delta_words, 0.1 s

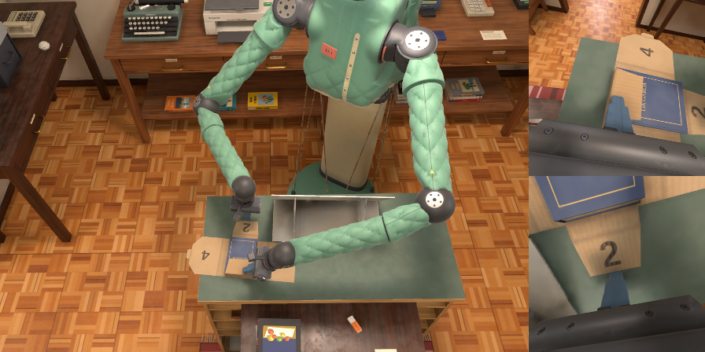R -118 1578 919, 0 100 -1, -99 0 10, 0. L -115 1550 682, -67 74 7, 11 0 99, 0. Base. Camera 2451, -3 82 58, 100 3 0

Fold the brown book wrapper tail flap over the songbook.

R down 1 near 4 L down 4 tipaway 0 open 1 B500500500
